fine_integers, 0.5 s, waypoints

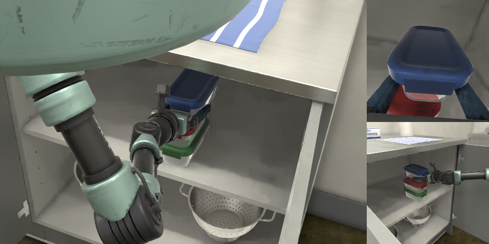R 515 -74 689, 97 -3 -24, -1 -100 8, 77. Camera -431 -406 1376, 76 28 -59, 38 -93 5
51521,-7423,68857,24195,632,18882,7698

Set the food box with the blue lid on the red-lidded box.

51304,-5743,67435,24154,751,18872,6703
